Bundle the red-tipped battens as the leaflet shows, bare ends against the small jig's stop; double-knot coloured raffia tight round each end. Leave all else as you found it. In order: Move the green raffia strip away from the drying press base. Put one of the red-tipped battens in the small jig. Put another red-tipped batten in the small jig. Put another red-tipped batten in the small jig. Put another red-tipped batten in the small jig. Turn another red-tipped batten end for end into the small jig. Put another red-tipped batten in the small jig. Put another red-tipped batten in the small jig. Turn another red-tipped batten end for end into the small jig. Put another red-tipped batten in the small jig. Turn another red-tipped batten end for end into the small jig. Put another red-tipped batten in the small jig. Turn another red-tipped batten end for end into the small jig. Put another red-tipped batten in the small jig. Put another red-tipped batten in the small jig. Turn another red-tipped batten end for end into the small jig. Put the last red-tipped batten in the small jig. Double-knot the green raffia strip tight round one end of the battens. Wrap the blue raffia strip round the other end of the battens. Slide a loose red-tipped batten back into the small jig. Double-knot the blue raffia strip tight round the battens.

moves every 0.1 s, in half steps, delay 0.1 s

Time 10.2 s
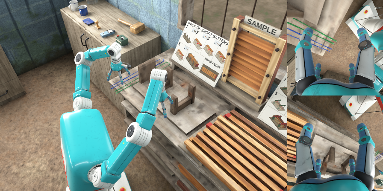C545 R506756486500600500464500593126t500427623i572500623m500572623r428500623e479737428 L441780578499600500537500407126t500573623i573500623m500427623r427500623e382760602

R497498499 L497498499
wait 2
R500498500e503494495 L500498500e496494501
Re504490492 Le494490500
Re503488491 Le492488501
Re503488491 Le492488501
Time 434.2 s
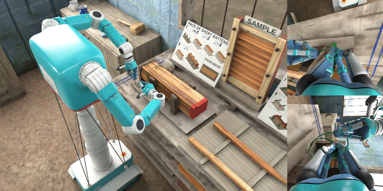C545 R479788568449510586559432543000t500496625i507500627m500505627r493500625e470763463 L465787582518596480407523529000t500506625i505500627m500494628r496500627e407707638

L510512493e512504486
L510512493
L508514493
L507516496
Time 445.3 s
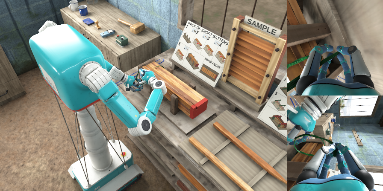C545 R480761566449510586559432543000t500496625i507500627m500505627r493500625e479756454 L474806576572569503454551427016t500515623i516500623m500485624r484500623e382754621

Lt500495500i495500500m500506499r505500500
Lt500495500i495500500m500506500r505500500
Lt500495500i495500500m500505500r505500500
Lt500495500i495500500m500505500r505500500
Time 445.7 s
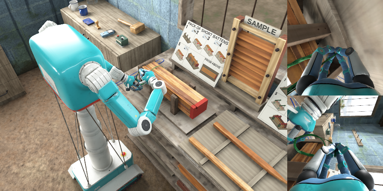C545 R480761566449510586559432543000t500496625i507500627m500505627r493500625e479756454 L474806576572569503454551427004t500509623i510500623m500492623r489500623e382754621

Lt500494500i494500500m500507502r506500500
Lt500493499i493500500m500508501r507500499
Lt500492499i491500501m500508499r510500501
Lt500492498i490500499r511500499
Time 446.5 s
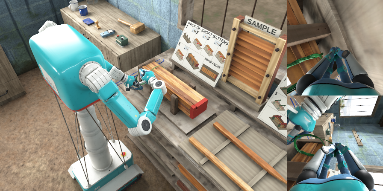C545 R480761566449510586559432543000t500496625i507500627m500505627r493500625e479756454 L474806576572569503454551427000t500506626i505500627m500494628r495500627e382754621

Li459500468
hold
hold
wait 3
R506484511487498492500t500523483i466500473m500464473r531500475 L486502488499490511500
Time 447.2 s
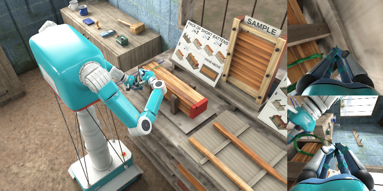C545 R480761566449510586559432543000t500496625i507500627m500505627r493500625e479756454 L474806576572569503454551427000t500506626i504500627m500495627r495500628e382754621

R511468522474496485500t500525481i463500469m500461469r534500471e573446512 L472508478498482520500
R514462525471498482500e582434520 L468512472497480522500
R514464525471498482500 L469512474495480523500
R514464525471496482500 L472510478493478525500
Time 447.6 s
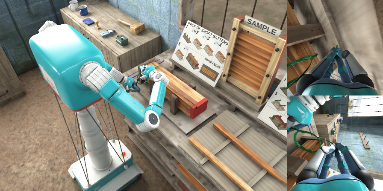C545 R483756570449527582553434554000t500496624i507500627m500504627r493500625e491747457 L469808573563577509456545422000t500506626i504500627m500495627r495500628e383756616

R517464526471494482500 L477510480493480525500
R519468527472492484500 L481510481493480523500e517502474
R522472531473488488500 L482510483493480523500
R523472532471486488500 L481508485493482523500
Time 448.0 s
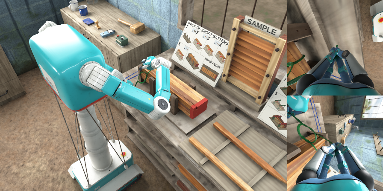C545 R486750575451547573543441568000t500496624i506500627m500504627r493500625e504733467 L464810569548587513461535415000t500506626i504500627m500495627r495500628e385758609

R523472532471486488500 L480510483491482524500
R524474534472486486500 L480508483488482523500
R526474534472486486500 L480508483488482523500
R526474536474490485500 L479506481488484523500
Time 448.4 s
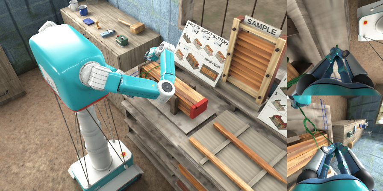C545 R493745582449568553530456585000t500496624i506500627m500504627r493500625e510721484 L459813565528595512470521407000t500506626i504500627m500495627r495500628e388759603

R529476537474492485500 L479504481488486523500
R531478536475494487500 L486502490492490515500
R527478533477496488500
R515486520487498492500
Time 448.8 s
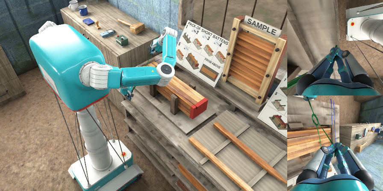C545 R500741590453581535520471594000t500496624i506500627m500504627r493500625e511709502 L455815562512599507477510403000t500506626i504500627m500495627r495500628e389759599

R504492507
hold
hold
hold
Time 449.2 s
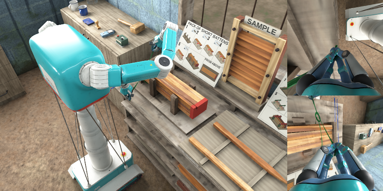C545 R502739592456585529518476595000t500496624i506500627m500504627r493500625e509705507 L455815562511599507477509403000t500506626i504500627m500495627r495500628e389759599

hold
R511506507500512500500
R523516518501522502500
R524520524501524502500
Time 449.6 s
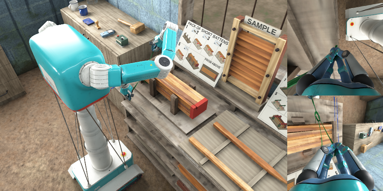C545 R503740593457585531521476595000t500496624i506500627m500504627r493500625e509705507 L455815562511599507477509403000t500506626i504500627m500495627r495500628e389759599

R524518524499524503500
R526518523499526503500
R526516521501528504500
R526518521503530503500
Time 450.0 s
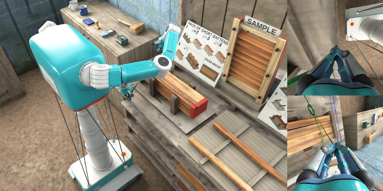C545 R509744599462584538539477589000t500496624i506500627m500504627r493500625e508707510 L455815562511599507477509403000t500506626i504500627m500495627r495500628e389759599

R526520521503532503500
R524520522501534504500
R521518520501532504500
R513510513503520501500
